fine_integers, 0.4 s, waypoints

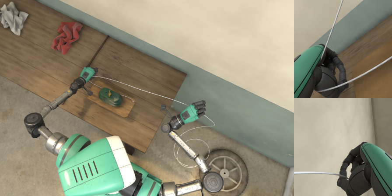R 545 -258 469, 79 -57 -22, 17 -13 98, 0, tips 17 40 106, 19 50 107, 6 45 63, -10 43 56, -22 42 51. L 575 451 47, 53 -3 -85, -84 6 -53, 0, tips 17 -41 106, 20 -50 107, 7 -45 63, -10 -43 56, -22 -42 51. Base. Camera -6 -181 1776, 32 14 -94, 46 -89 3
54479,-25821,46949,16418,8355,6773,0,1743,3989,10617,1944,4991,10728,649,4483,6257,-1001,4314,5584,-2183,4166,5091,57503,45103,4675,-18447,19697,-5680,0,1693,-4058,10598,1959,-4967,10725,660,-4463,6319,-1048,-4295,5623,-2211,-4183,5130,0,0,0

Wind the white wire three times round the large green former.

54443,-25921,46925,16421,8364,6773,0,1843,4749,10248,2097,4393,10356,644,4407,6315,-993,4274,5581,-2140,4143,5119,55428,45519,4312,-18645,19546,-5552,0,2139,-6071,9166,2397,-3110,9191,658,-4414,6386,-1067,-4316,5594,-2176,-4181,5128,18,-13,-3
